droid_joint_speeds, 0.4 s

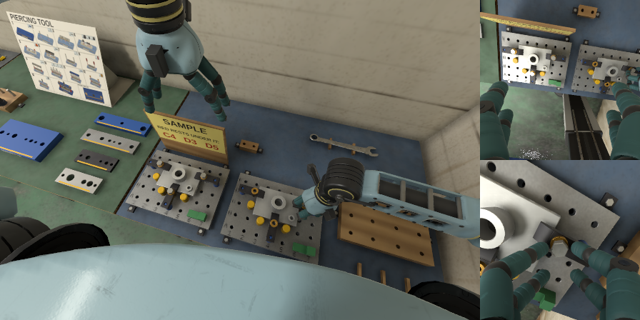R joints 47 58 -81 133 -126 85 -35, 299 -169 81, 0 0 -100, 35 -94 1, 24, tips 19 -20 131, 19 20 131, -19 20 131, -19 -20 131. L joints 116 48 -87 119 116 -100 164, 362 142 396, 0 0 -100, 0 -100 0, 112, tips 19 66 131, 19 -66 131, -19 -66 131, -19 66 131. Torso joints 831. Base. Camera 118 9 653, 48 7 -87, 15 -99 0

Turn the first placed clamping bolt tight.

[0.23, 0.06, -0.19, -0.06, 0.10, -0.13, -2.08, 0.79, 0.000, 0.000, 0.000, 0.000, 0.000, 0.000, 0.000, 0.000, 0.000, 0.000, 0.000, 0.000, 0.00, 0.00, 0.00, 0.00, 0.00, 0.00, 0.00, 0.00, 0.000, 0.000, 0.000, 0.000, 0.000, 0.000, 0.000, 0.000, 0.000, 0.000, 0.000, 0.000, 0.000, 0.000, 0.000, 0.000]
